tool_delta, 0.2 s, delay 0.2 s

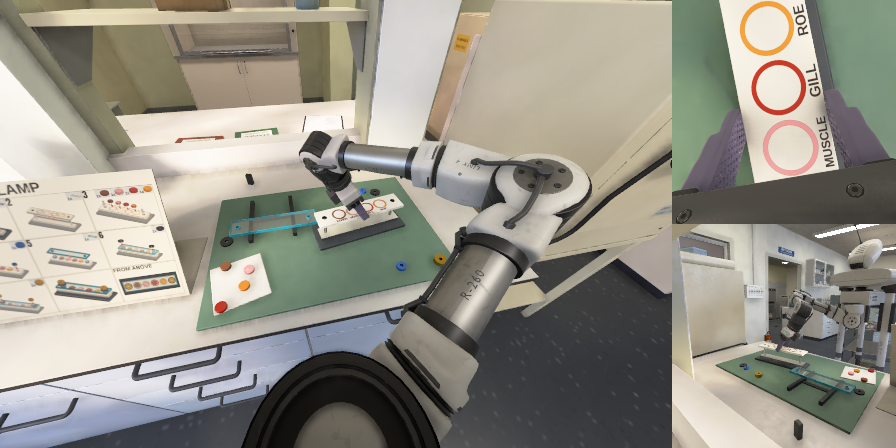R 67 426 481, 47 87 17, 35 -1 -94, 59. Base. Head 3 46. Camera 517, 0 71 70, 100 0 0

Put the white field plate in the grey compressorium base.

R494499509500500500490 B500500500 E501500
